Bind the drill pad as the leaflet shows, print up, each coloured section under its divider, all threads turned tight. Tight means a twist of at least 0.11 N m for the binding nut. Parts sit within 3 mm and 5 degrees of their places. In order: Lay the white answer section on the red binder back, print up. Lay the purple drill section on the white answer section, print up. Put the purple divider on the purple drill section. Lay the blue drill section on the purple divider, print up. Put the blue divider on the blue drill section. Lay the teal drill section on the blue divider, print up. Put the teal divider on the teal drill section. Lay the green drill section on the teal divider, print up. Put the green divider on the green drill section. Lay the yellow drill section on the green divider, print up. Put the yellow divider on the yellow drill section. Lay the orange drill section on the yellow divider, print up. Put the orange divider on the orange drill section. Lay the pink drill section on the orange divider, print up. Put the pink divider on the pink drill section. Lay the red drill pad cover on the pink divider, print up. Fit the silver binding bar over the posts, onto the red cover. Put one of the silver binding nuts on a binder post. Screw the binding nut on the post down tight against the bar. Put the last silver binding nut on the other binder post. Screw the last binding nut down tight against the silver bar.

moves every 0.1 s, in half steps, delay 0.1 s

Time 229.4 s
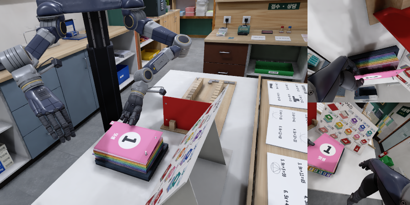C528 R421591388500600500578500437096t515488623i521606624m504606625r487607622l472604602e359561465 L468618426484506401528405490002t515467624i516443624m507457573r490460563l479461559e528570531

L488504528r500500502
L487502533i499494502r500500502
L487500533
L491498524
Li500502499
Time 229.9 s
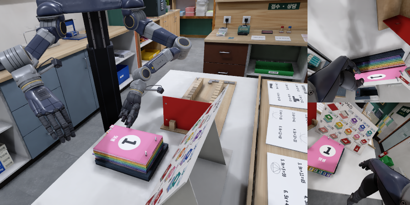C528 R421591388500600500578500437096t515488623i521606624m504606625r487607622l472604602e359561465 L465618433484506401528405489005t515467624i515436626m506457574r490460566l479461559e528574537

L498500504i500504499
hold
Li500502500
hold
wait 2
L503498505
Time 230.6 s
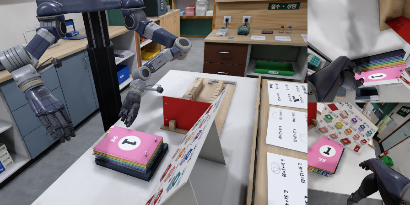C528 R421591388500600500578500437096t515488623i521606624m504606625r487607622l472604602e359561465 L465618433484506401528405489003t515467624i515440626m506457574r490460566l479461559e528575537

L503498510501498502500
L502492511503494505500
L501484509505488509500
L499472505511478519500
L495460503516466528500
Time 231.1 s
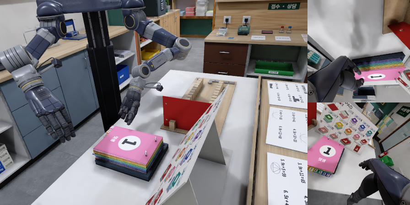C528 R421591388500600500578500437096t515488623i521606624m504606625r487607622l472604602e359561465 L466615435493510401537408488003t515467624i515440626m506457574r490460566l479461559e528576538

L492448502522454538500
L494442501526446545500
L507440500528440548500
L523440500529438550500
L546440499530438552500
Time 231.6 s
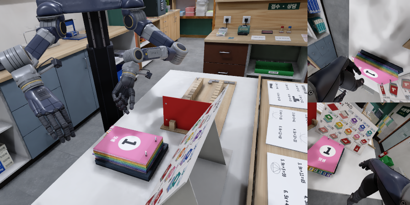C528 R421591388500600500578500437096t515488623i521606624m504606625r487607622l472604602e359561465 L469601435531540414575434497003t515467624i515440626m506457574r490460566l479461559e522579531

L566444501530440552500
L580450502530440552500
L586458500530440552500
L588468499530440552500
L590476498531440553500
